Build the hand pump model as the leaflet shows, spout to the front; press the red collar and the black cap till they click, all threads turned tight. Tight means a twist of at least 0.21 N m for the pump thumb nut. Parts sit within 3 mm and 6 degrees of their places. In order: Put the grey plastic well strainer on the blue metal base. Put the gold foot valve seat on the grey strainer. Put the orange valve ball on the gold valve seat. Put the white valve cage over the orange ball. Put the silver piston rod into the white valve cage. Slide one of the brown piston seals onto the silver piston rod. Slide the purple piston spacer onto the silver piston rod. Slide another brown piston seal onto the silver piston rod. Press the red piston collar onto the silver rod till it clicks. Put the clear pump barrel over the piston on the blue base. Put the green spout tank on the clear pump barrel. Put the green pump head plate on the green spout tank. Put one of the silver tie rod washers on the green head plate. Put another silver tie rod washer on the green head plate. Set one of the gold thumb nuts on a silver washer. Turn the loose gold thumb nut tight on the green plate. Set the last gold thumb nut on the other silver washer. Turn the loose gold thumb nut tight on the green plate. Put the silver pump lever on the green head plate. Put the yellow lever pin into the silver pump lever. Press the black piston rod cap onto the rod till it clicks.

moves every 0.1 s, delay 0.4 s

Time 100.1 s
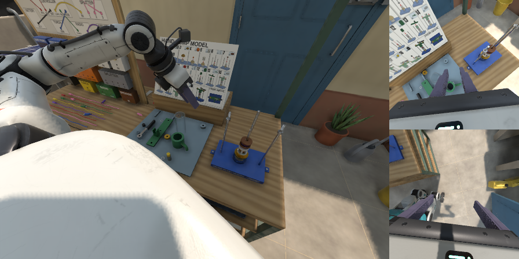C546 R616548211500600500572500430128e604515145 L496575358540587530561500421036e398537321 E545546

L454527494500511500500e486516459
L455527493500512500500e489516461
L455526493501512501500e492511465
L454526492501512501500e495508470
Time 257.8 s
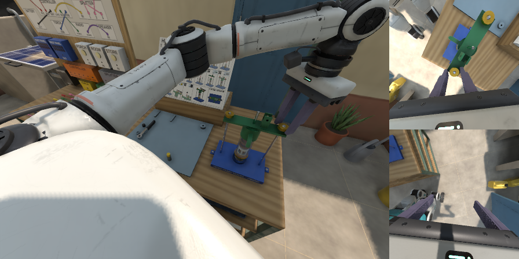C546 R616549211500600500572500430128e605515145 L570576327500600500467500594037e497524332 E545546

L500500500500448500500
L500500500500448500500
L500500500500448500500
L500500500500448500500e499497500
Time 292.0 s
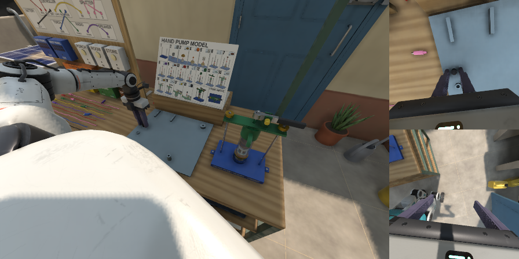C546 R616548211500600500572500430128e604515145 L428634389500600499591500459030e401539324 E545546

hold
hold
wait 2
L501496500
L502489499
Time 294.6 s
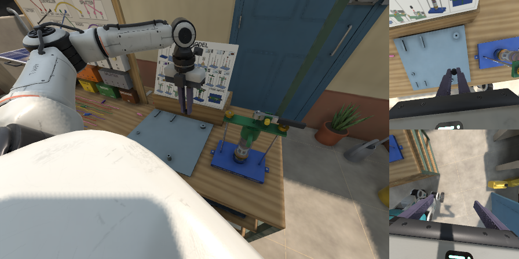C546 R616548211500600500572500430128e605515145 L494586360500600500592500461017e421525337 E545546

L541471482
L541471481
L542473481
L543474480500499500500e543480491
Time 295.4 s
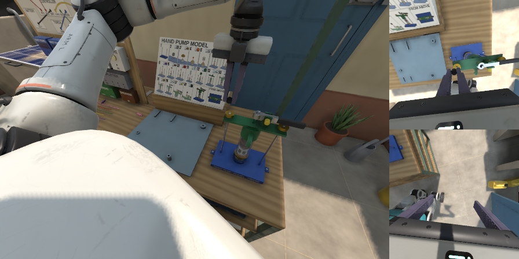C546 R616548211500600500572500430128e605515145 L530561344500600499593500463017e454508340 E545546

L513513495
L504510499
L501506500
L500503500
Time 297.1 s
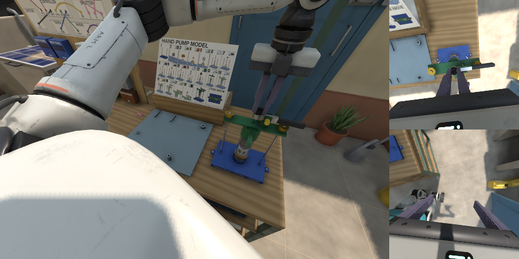C546 R616548211500600500572500430128e605515145 L550566335500600500593500463017e475507337 E545546

hold
hold
L500501500500500500511
hold
hold
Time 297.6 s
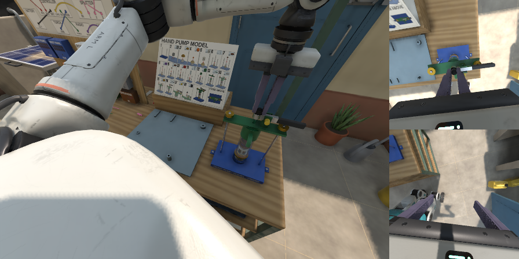C546 R616548211500600500572500430128e605515145 L550566335500600500593500463017e475507337 E545546

hold
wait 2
L500494500
L500485500
L499472500
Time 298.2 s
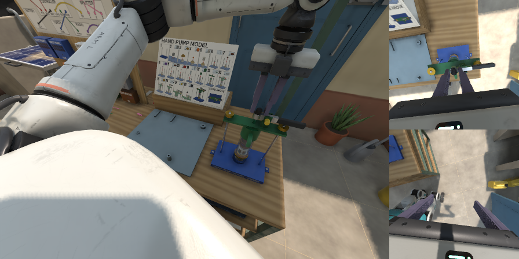C546 R616548211500600500572500430128e604515145 L550566335500600500593500463028e475507337 E545546

L498460500e501481490
L489456498
L475460496
L461471496
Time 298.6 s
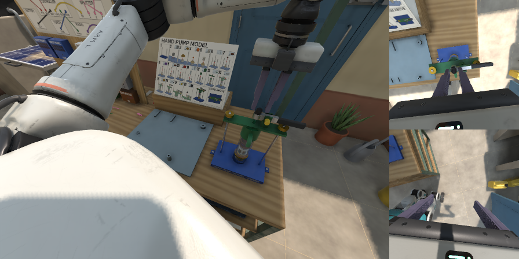C546 R616548211500600500572500430128e604515145 L550562335500600499593500463028e476506336 E545546

L452484496
L449492495
L449495495e453501503
L455496495500500501500e457497497
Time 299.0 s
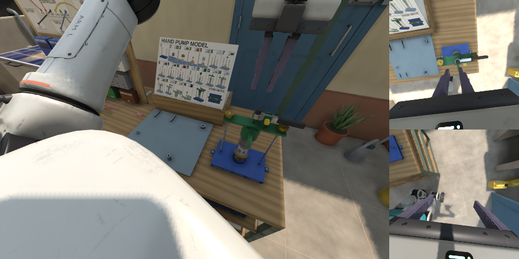C546 R616548211500600500572500430128e604515145 L542544334500600500593500463028e472499334 E545546

L465497496e468498496
L479499497e482500498
L492500499
hold
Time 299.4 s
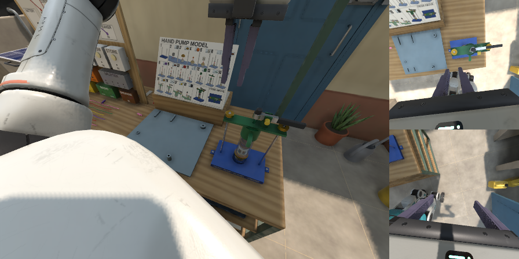C546 R616548211500600500572500430128e604515145 L521541332501600500593499463028e452498336 E545546

hold
hold
hold
hold
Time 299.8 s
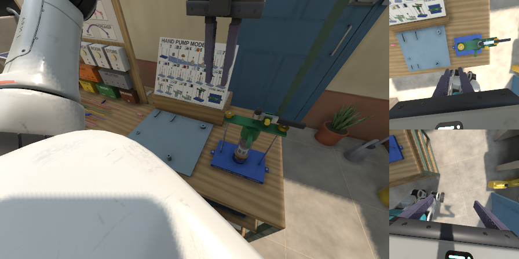C546 R616548211500600500572500430128e605515145 L513540331500600500593500463028e443498335 E545546

hold
hold
hold
hold
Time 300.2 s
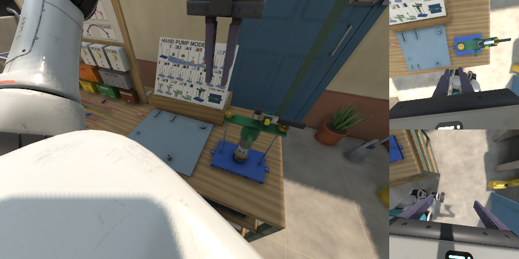C546 R616548211500600500572500430128e604515145 L513540331500600500593500463028e443498335 E545546

hold
hold
hold
hold
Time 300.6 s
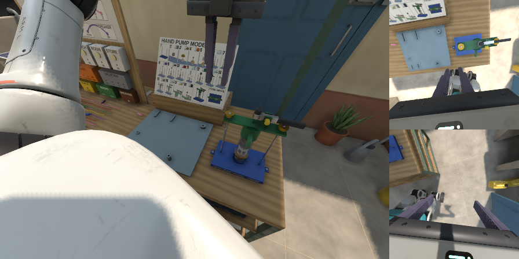C546 R616548211500600500572500430128e604515145 L514540331500600500593500463028e443498335 E545546

done
